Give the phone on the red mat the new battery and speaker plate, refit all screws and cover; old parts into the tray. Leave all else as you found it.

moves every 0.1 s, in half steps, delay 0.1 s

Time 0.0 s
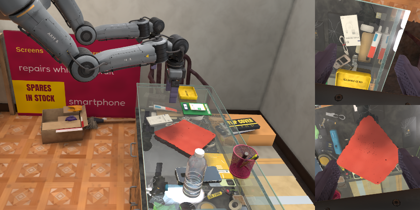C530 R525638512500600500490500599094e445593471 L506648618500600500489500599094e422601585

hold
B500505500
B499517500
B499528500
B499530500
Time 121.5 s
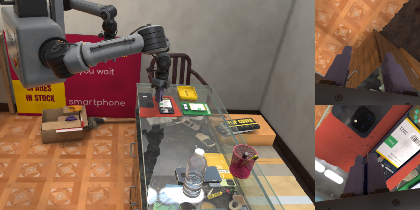C530 R517677570500600500555501583009e501578504 L440667663500600500582500557051e371587682

R507504501
R507500501
R507496501
R505494502
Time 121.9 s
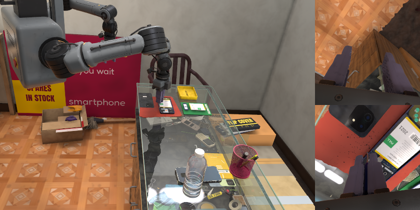C530 R518678570499600500555501583009e501578505 L440667663500600500582500557051e371587682

R503486501
R500480500
R499486498
hold
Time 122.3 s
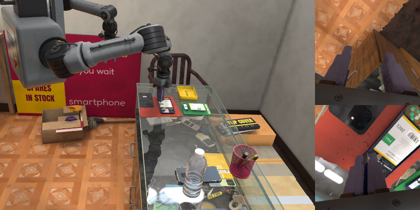C530 R518675570500600500555501583009e501577504 L440667663500600500582500557051e371587682

hold
R502500499502528499500
R501500497502560499500
R502500495500584500500
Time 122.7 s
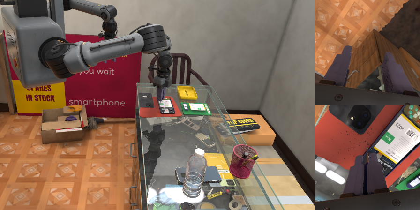C530 R519675570500600500562500578009e501577503 L440667663500600500582500557051e371587682

R503500494500602500500
R503500494500610500500
R503500494500612500500
R503500494500612500500e500500496
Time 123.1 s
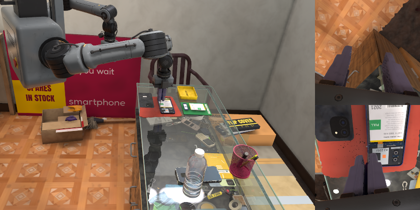C530 R519675569500600500599500516009e503582501 L440667663500600500582500557051e371587682

R501500493500612500500
R501500493500612500500e502504495
R502502492500612500500e498492497
R503500494500612500500
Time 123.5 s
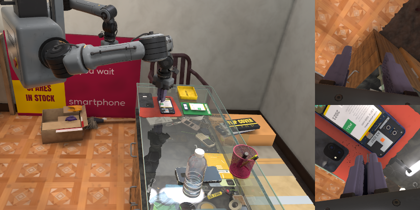C530 R519675567500600500576500435009e503583499 L440667663500600500582500557051e371587682

R503498494500612500500e500500496
R502500492500610500500e499496498
R502500492500610500500
R502500492500612500500e501502493
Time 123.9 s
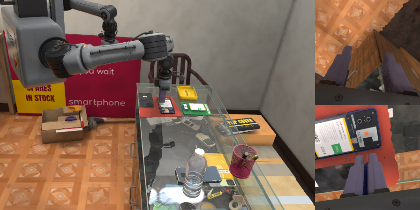C530 R520675566500600500501500400009e503582498 L440667663500600500582500557051e371587682

R503500494500612500500e499496494
R503500494500612500500
R502500492500612500500e500500496
R503500494500612500500e498494497
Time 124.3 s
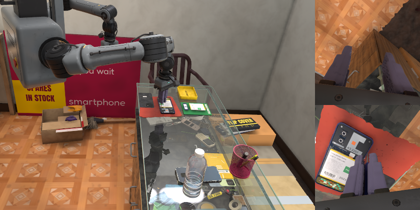C530 R521675564500600500425500434009e503583496 L440667663500600500582500557051e371587682

R503500494500612500500e500500496
R502500492500612500500e499498494
R502500492500612500500
R503500494500612500500e501502493
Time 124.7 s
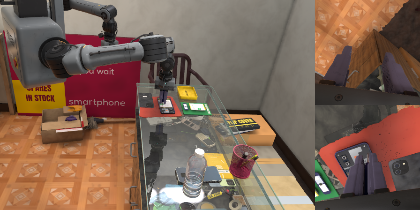C530 R521675562500600500401500514009e503582495 L440667663500600500582500557051e371587682

R502500495500610500500e499494494
R502500496500606500500
R502504495500596500500e502510492
R500510496500560500500
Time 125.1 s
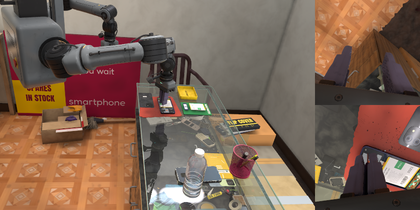C530 R522675561500600500445500583009e503583494 L440667663500600500582500557051e371587682

R501514497500524500500
R502512499
R500506500
R500506500
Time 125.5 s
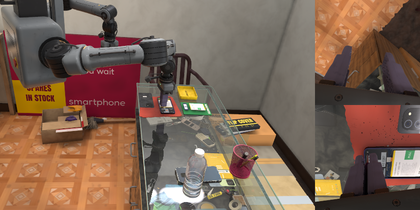C530 R522677560500600500470500595009e503585493 L440667663500600500582500557051e371586682

R500506500
hold
hold
hold
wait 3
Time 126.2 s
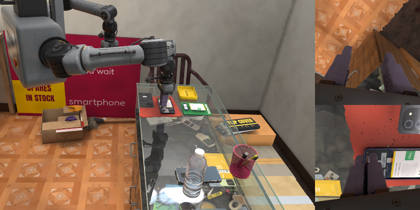C530 R522678560500600500470500595009e503586493 L440667663500600500582500557051e371586682

R500504500500478500500
R502504499500454500500
R502504499500432500500
R502504499500414500500e497484502
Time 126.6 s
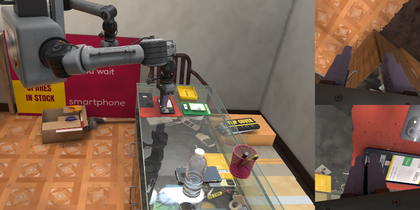C530 R522678560500600500449500586009e503585494 L440667663500600500582500557051e371586682

R500504500500398500500
R500504500499386498500
R500504500499382498500e495480507
R500504500500380500500
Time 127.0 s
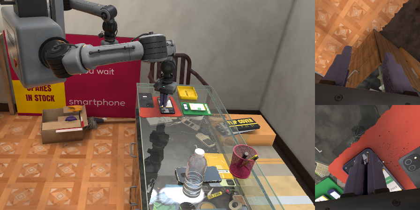C530 R522678560500600500403500524009e503582494 L440667663500600500582500557051e371587682

R500504500500382500500e498494501
R500504500500382500500
R500504500500382500500e500502500
R500504500500380500500
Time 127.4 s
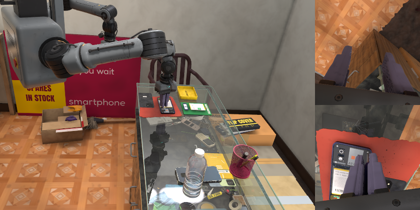C530 R523678560500600500421500439009e502579495 L440667663500600500582500557051e371587682

R500504500500380500500e501502502
R498504501500382500500e502504499
R497504499500382500500
R497504499500380500500e501504502
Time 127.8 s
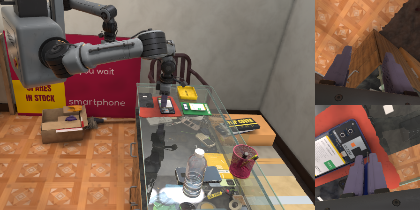C530 R523678560500600500498500400009e502579495 L440667663500600500582500557051e371586682

R497504499498380501500
R497504499498382501500e501504502
R497504499500382500500
R497504499500380500500e502504499
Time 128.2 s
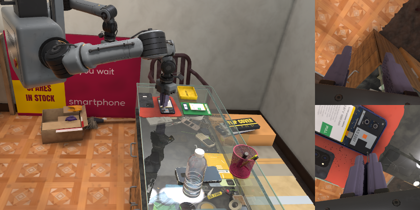C530 R523678561500600500578500437009e502579496 L440667663500600500582500557051e371587682

R497504499500380500500
R499504498498384501500e499498503
R499504498498394501500e502508499
R499504498500408500500
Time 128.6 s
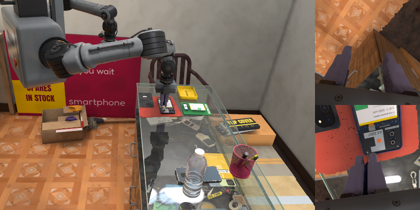C530 R522678561500600500598500520009e502579496 L440667663500600500582500557051e371587682

R499504498500444500500
hold
hold
hold
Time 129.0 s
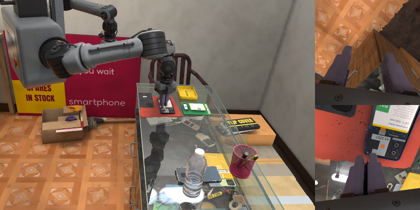C530 R522678561500600500586500551009e502579495 L440667663500600500582500557051e371587682

hold
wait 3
R499498498
R499492498500506500500
R500492500500548500500
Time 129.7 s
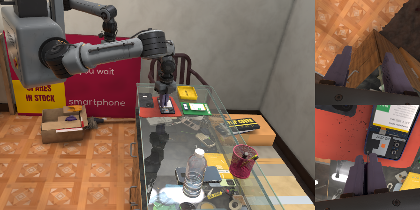C530 R522677560500600500586500550009e502579495 L440667663500600500582500557051e371587682

R501496502500594500500
R503500501500614500500
R502500499500616500500
R500500500500616500500e503514498
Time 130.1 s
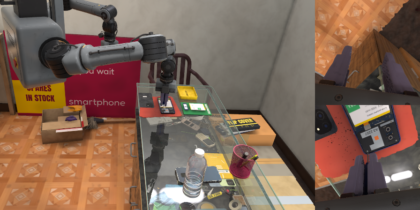C530 R523676560500600500598500483009e503582494 L440667663500600500582500557051e371587682

R500500500500616500500
R500500500500616500500e499498503
R500500500500618500500
R502498499500618500500e501504502
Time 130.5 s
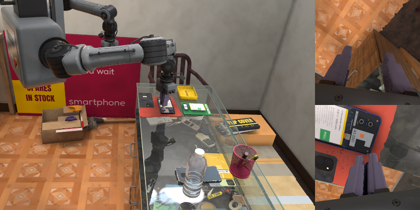C530 R523676561500600500548500412009e503584493 L440667663500600500582500557051e371587682

R501502497500618500500e500498500
R500500500500616500500e500498500
R500500500500616500500e500498500
R499500498500618500500e499496498
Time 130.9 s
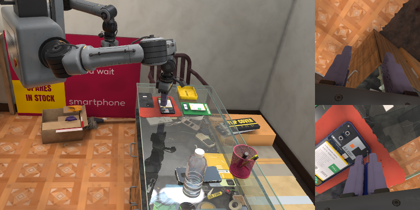C530 R523677560500600500461500408009e503584493 L440667663500600500582500557051e371586682

R497500499500616500500
R499500498500616500500e499498503
R500500500500618500500
R499498503500618500500e501504497
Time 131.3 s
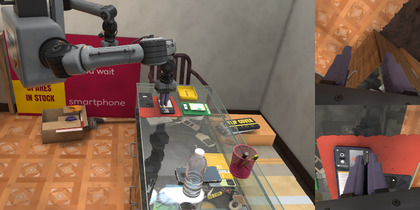C530 R522676560500600500404500473009e503584493 L440667663500600500582500557051e371587682

R497502499500616500500e498494501
R500502500500616500500
R500502500500618500500e502506499
R500502500500618500500e500496500
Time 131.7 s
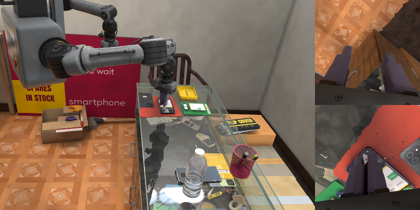C530 R522677560500600500419500559009e503585493 L440667663500600500582500557051e371587682

R501502502502608499500
R499504503502566499500
R500504500500524500500
R500504500
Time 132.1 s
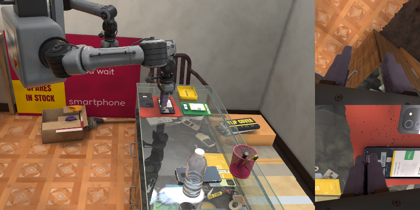C530 R522677560500600500468500595009e503586493 L440667663500600500582500557051e371586682

R500506500500496500500e498494505
R500504500500478500500
R499504498500454500500
R499504498500432500500
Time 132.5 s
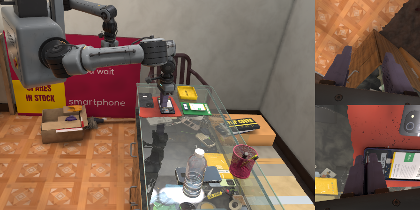C530 R522678560500600500459500591009e503585494 L440667663500600500582500557051e371587682

R499504498500414500500
R500504500500398500500
R500504500500386500500
R500504500499382498500
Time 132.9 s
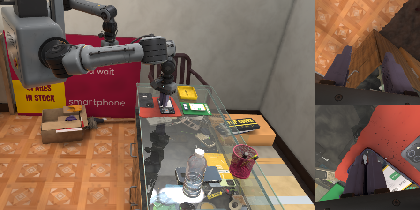C530 R522678560500600500411500545009e503583494 L440667663500600500582500557051e371587682

R500504500499380498500e494478510
R500504500500380500500
R500504500500382500500e499494503
R499504498500380500500
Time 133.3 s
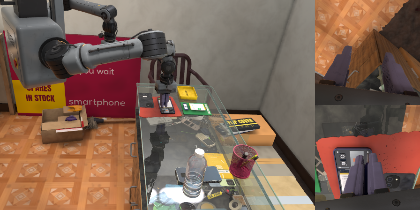C530 R523678560500600500409500458009e502580495 L440667663500600500582500557051e371587682

R499504498498380501500e501502502
R500504500497382499500
R500504500499382498500e499500503
R500504500500380500500e501504497
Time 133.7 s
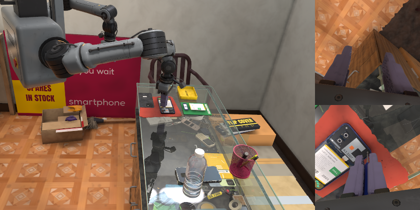C530 R523678560500600500476500403009e502579496 L440667663500600500582500557051e371587682

R499504498500380500500
R499504498500382500500e502504499
R497504499500380500500
R497504499498380501500e501504502
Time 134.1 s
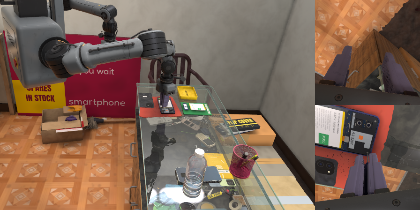C530 R523678560500600500552500415009e502579495 L440667663500600500582500557051e371586682

R497504499498380501500
R497504499498382501500e499498503
R497504499500384500500
R499504498500392500500e502508496
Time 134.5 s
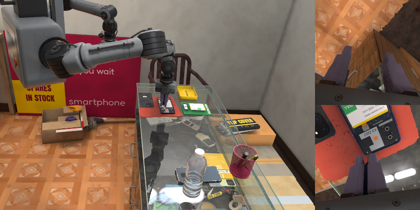C530 R523678561500600500600500499009e502579496 L440667663500600500582500557051e371587682

R499504498498408501500
R499504498498444501500
hold
R499504498500496500500
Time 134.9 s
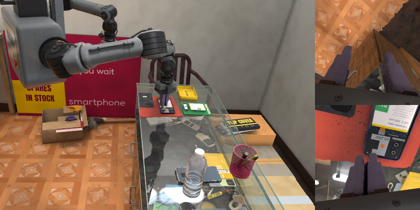C530 R522678561500600500587500550009e502579496 L440667663500600500582500557051e371587682

hold
hold
R499498498
R499492498500508500500
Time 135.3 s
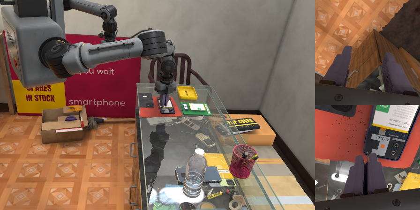C530 R522678561500600500586500551009e502579495 L440667663500600500582500557051e371587682

R500492500500550500500
R501496502500594500500
R502500499500612500500
R502500499500616500500
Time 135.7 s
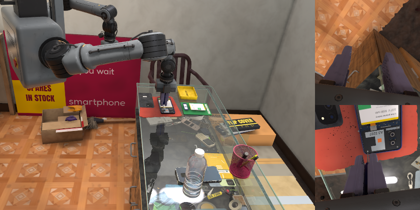C530 R522676561500600500600500505009e502581495 L440667663500600500582500557051e371587682

R500500500500616500500e503514494
R500500500500616500500
R502500499500618500500e500500500
R502502499500618500500
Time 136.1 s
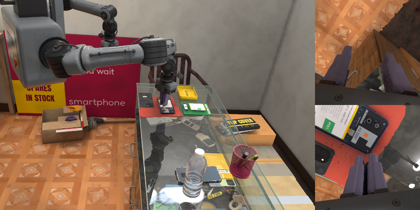C530 R523676560500600500574500433009e503585493 L440667663500600500582500557051e371587682

R500500500500616500500e500502500
R499500498500616500500e498494501
R500498500500616500500
R499500498500618500500e500498500
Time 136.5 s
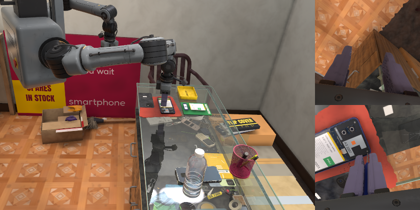C530 R523676560500600500483500402009e503584493 L440667663500600500582500557051e371587682

R499502498500618500500e498492501
R500498500500616500500
R499500498500618500500e499498503
R498500501500618500500
